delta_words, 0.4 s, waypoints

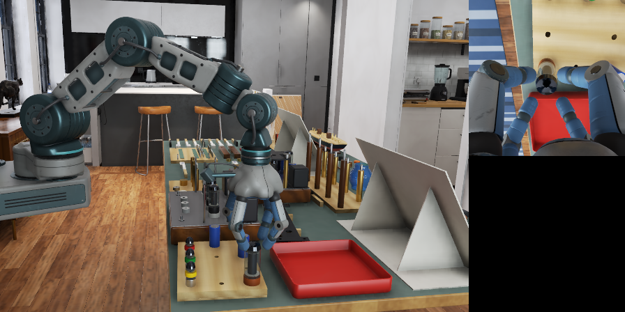R 47 348 831, 0 100 0, 59 0 81, 46, tips 0 -33 157, 33 0 158, 0 33 158, -33 0 157. Base. Camera 470, 0 21 98, 100 -2 0

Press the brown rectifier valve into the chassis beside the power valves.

R down 26 near 1 tipaway 0 open 1t500500501i500500500m500500500r499500501 B500500500
